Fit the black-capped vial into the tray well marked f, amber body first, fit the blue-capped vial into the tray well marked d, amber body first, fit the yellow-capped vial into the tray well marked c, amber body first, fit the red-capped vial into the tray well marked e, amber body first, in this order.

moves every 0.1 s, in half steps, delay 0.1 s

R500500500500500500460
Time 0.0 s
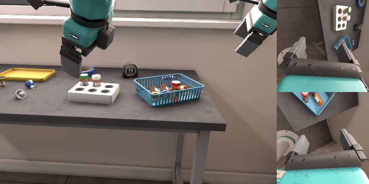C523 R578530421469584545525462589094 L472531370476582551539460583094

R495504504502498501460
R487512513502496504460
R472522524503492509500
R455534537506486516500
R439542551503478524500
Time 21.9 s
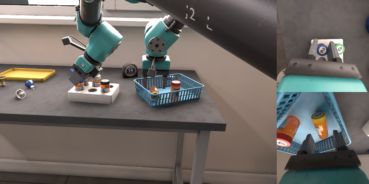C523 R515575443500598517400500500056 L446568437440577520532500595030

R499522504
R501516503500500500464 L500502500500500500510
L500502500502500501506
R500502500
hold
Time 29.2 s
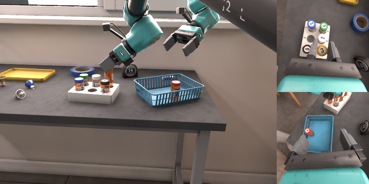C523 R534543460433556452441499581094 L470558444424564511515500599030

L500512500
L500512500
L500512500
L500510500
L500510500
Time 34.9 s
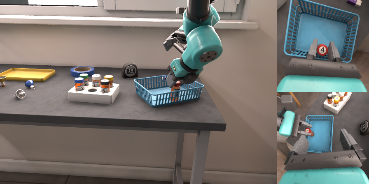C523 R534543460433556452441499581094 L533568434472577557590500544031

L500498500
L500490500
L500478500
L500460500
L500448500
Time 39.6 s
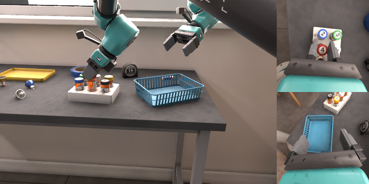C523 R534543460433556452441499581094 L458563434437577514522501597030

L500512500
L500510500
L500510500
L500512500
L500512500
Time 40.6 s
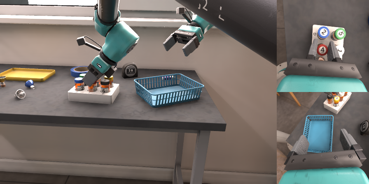C523 R534543460433556452441499581094 L458568434437577514522500597030

L500504500500500500507
hold
L500498500
L503492499
L507480497
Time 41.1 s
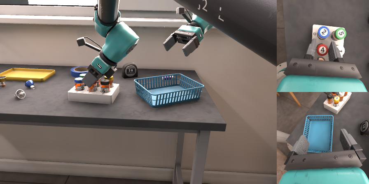C523 R534543460433556452441499581094 L458568434437577514522500597037

L513462495
L521442487
L527432470
L530428448
L528438441500500500540
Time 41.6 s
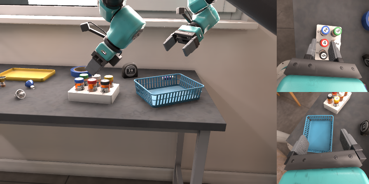C523 R534543460433556452441499581094 L464553427437577514522500597037

L523452448500500500540
L516468462500500500540
L508480477498500499540
L505488489498500499534
hold
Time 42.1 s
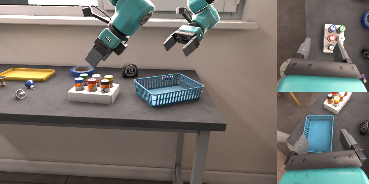C523 R534543460433556452441499581094 L468544418437577514523500597078

hold
hold
hold
hold
hold
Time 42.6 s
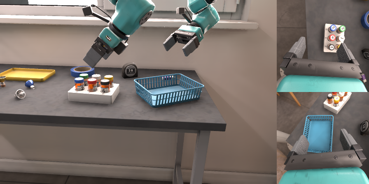C523 R534543460433556452441499581094 L468544418437577514523501597094

hold
hold
hold
hold
hold
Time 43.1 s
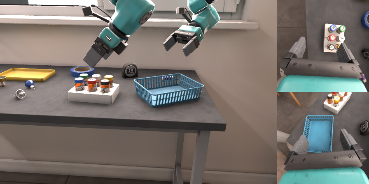C523 R534543460433556452441499581094 L468544418437577514523501597094

done
